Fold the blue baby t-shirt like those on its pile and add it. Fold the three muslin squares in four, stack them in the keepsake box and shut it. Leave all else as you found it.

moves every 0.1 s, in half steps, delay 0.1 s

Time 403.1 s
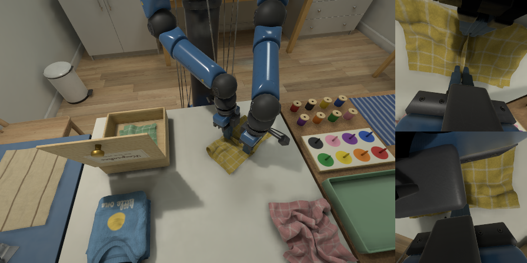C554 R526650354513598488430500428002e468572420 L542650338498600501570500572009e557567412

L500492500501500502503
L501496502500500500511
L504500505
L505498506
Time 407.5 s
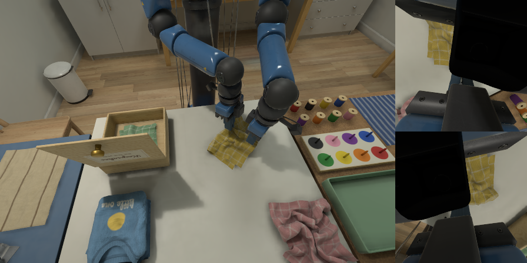C554 R526636354509599492436500423002e469572419 L543636339490599508564500577008e558567413

R500532500496504495500 L492530506505504506500
R500534500496502495500 L490528507505502506500
R500534500498502497500 L489528509504502505500
R500534500498504497500 L487530513504502505500
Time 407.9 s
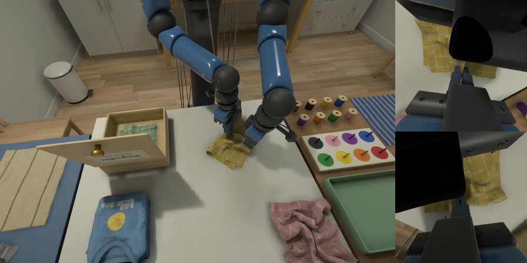C554 R525643354512599490434500425002e468572420 L541642340486598512566500575008e558566411

R500528500495506496500 L489528511504502505500
R500522500495504496540 L492520509504502505510
R501512502499502498540 L494510505502502503507
R500504503500502500540
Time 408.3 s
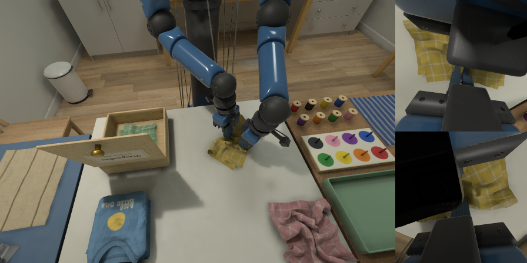C554 R526650353514598487432500427002e467572420 L538648343483597515567500574008e558566409

R498502501500500500540
R500502500500500500536
hold
hold
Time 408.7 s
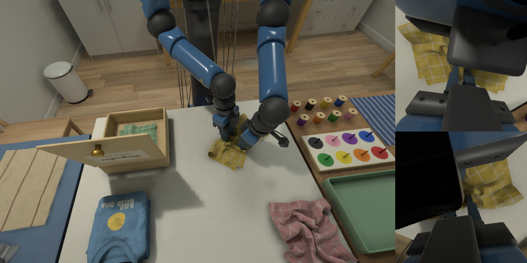C554 R526650354514598487431500427036e467572420 L538649343482597516567500574015e558565409

R498502501
R498500501 L502498499
R500496503 L503488498
R500488503 L504478495
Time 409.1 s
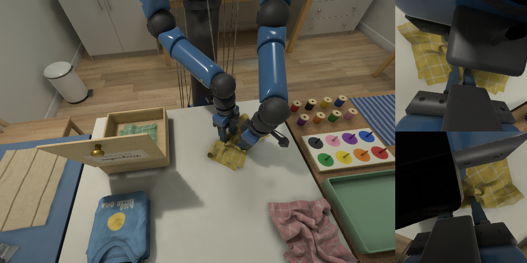C554 R526650354514598487431500427044e467572420 L538649343482597516567500574015e558565409

R497480502 L505472494
R494474502500500500493 L511468494500500500497
R486474495502498503500 L522474499496500495508
R477474487506498505484 L533482500494500492506
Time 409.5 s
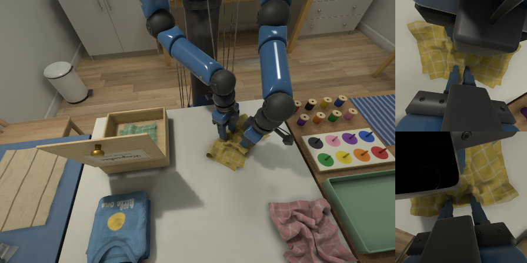C554 R525646354514598487431500427044e466573422 L540643342482597516567501574015e559566409

R467474480506500505500 L546486505493500490500
R460474478506498508486 L554488504490500490506
R460478478506498508500 L552492506490500490500
R467482483505498506500 L544492504491500489500
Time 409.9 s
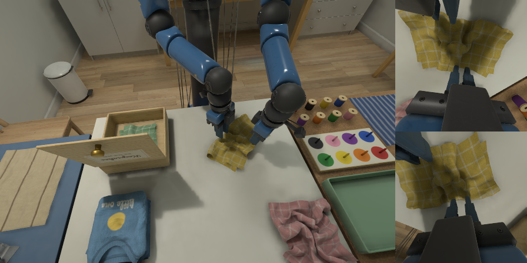C554 R519641351510599491432500427021e466572420 L547640342488599511567500574013e561568415

R480490490504500505500 L525496503
hold
L500500500
hold
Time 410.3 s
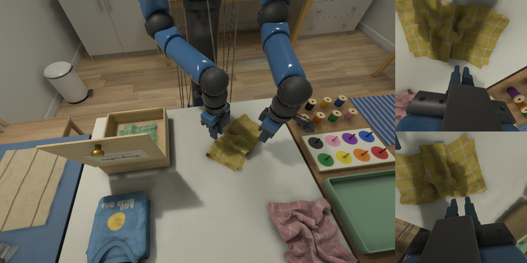C554 R513638348506600494433500426020e466572418 L555639343493600506567500574009e562570419

hold
hold
R505498481500496500493 L513502510496508498503
R510496460501492502488 L529508521495516496497
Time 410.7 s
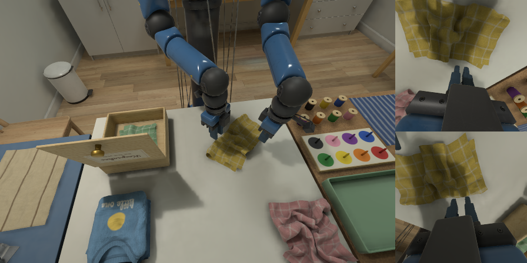C554 R513638348506600494433500426020e466572418 L555639343493600506567500574009e562569418

R512494446502490503500 L536512528494520495500
R513494442502490503480 L539512528494520495491
R515494443501492502500 L533512527494520495500
R516498448501492502500 L523512523495518494500
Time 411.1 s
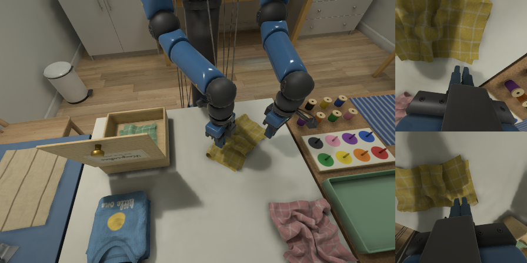C554 R516637335505600496438500421000e472569407 L563641349498600501578501563001e563572426

R518506454501492502500 L511512517498514497500
R520514457500492500500 L503514510500510500500
R524524462499492498500 L499516506500506500500
R526530465498492497500 L499516506500504500500
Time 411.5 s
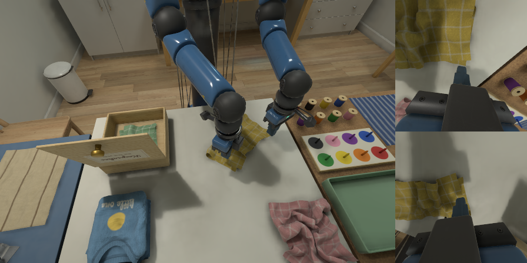C554 R520640325504600497443500418000e478562395 L565644352500600500584500555000e563573431

R524530472499492498500 L499512506500506500500
R517524479499492498500 L499510506500506500500
R510512490
hold
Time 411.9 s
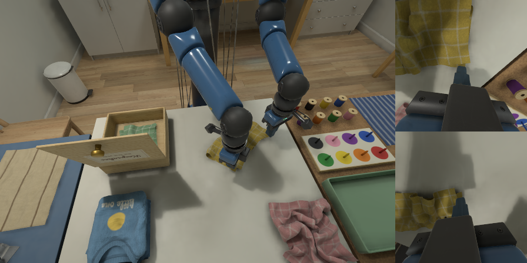C554 R525646320506600497448501414000e485554385 L565647353500600500586500551000e563573432

hold
R498500501
hold
R500502500
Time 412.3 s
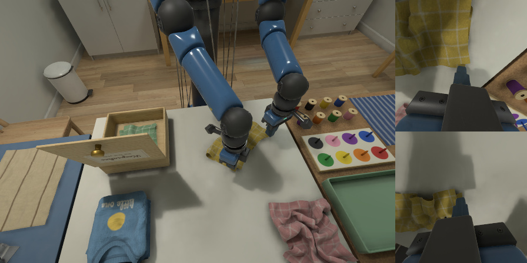C554 R525646320506600497448500414000e485553384 L565647353500600500586500551000e563573432

R502508499 L499506498
R500516500 L499514498
R500518500 L502516499
R499516498 L502514499
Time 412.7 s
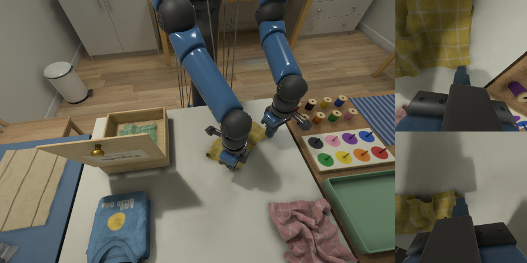C554 R525648320506600497448500414000e486552383 L565649353500600500586500551000e563573431

R498512501 L500510500
R498508501 L500508500
R500504500500506500500 L501504502500498500500
R497502500500510500500 L505502506500494500500
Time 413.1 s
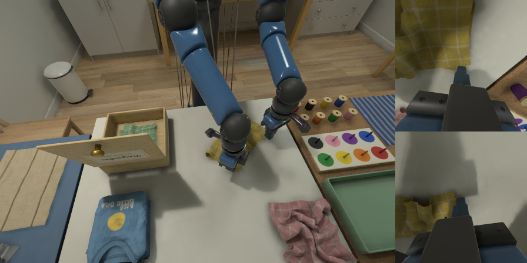C554 R525650319506600497448500415000e488549379 L565651353500600500586500552000e563573430

R496502498500512500500 L510502510500494500500
R495502496500512500500 L514502512500494500500
R494502495500512500500 L518502514500492500500
R494502495498512501500 L521502517500492500500
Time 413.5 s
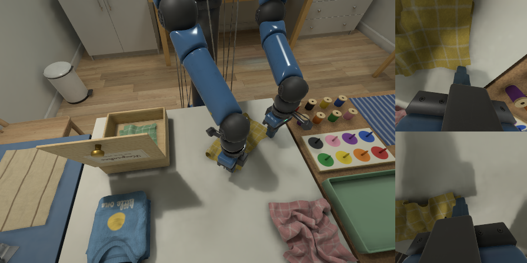C554 R524650319506600496440501420000e487548379 L567651355499600500583501555000e564573432

R491502494498512501500 L520502520499494498500
R491502494500512500500 L519502518499494498500
R494502495500514500500 L519502515502492499500
R494502495500514500500 L517504512502492499500
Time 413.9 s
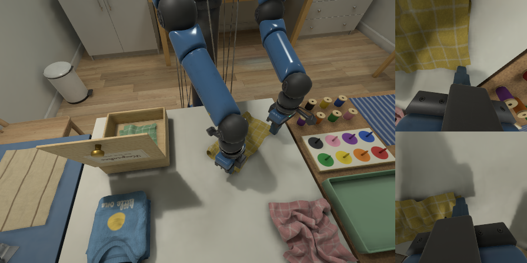C554 R523650318505600495434500425000e487548379 L571651358500600499581501559000e564573436

R495502496500512500500 L513504510500494500500
R498500497500510500500 L509502508500494500500
R499494498500508500500 L505492506
R499482498500504500510 L501482502502498499510
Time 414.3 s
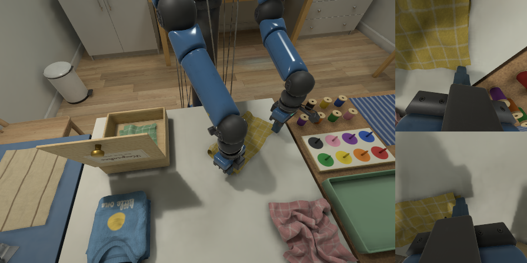C554 R522650317505600495427500432000e487548378 L574651360499600499577501564000e564574438

R499472508 L495472494
R499466518500500500517 L486466485500500500517
R499462528 L479464479
R500460533500500500509 L475464474500500500520
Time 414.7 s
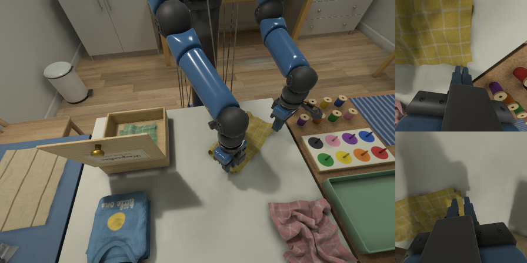C554 R522644319505600495426500432017e483555386 L572644358500600500577500564013e564574437

R501466532 L477468473
R502474526 L482474476
R501484514 L489486486
R499494506
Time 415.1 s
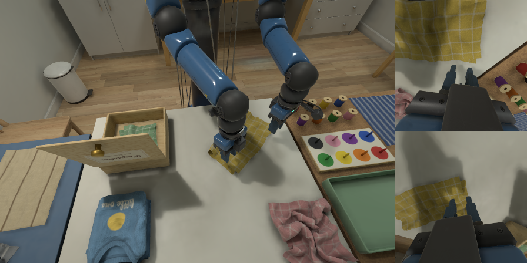C554 R522637326505600495426500432026e479562395 L567638353500600500577500564026e564573433

hold
hold
R517510492497498500500 L498508517500490500500
R533520484495496496503 L497518532500480500500
R539524482496494495500 L498524540500476500500
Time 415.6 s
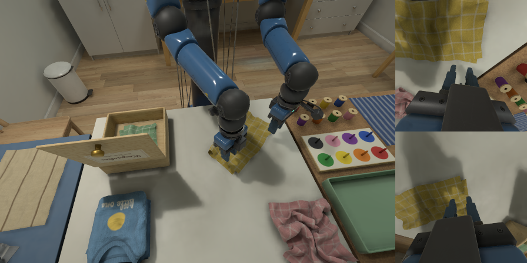C554 R523638325505600494427500432026e480562395 L567639354500600500575500566026e563573434

R539524482496494495504 L498524540500474500503
R538522481495496496500 L496522538500476500500
R535522483495496496500 L497520535500478500500
R523512490 L497512522500486500500
